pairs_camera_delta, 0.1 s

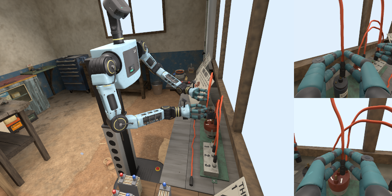R 333 74 875, 99 -6 -16, -11 45 -88, 3, tips 18 -10 132, 19 10 132, -19 12 131, -19 -14 131. L 405 -10 1018, 59 30 -75, -80 35 -49, 3, tips 18 9 132, 19 -10 132, -19 -14 131, -19 12 130. Base. Camera 708, -11 -89 -44

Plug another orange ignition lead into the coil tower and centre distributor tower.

R: position x=+43 y=-12 z=+7 rotation rx=+0.3 ry=+0.5 rz=+0.7 grip=-3 thumb thumb_x=+0 thumb_y=+16 thumb_z=-8 index index_x=+0 index_y=-24 index_z=-12 middle middle_x=+0 middle_y=-20 middle_z=-9 ring ring_x=+0 ring_y=+20 ring_z=-8 | L: position x=+19 y=+3 z=-14 rotation rx=-0.2 ry=-0.3 rz=+0.1 grip=-3 thumb thumb_x=+0 thumb_y=-17 thumb_z=-8 index index_x=+0 index_y=+23 index_z=-12 middle middle_x=+0 middle_y=+19 middle_z=-9 ring ring_x=+0 ring_y=-19 ring_z=-9 | base forward=+0 left=+0 turn_left=+0.0
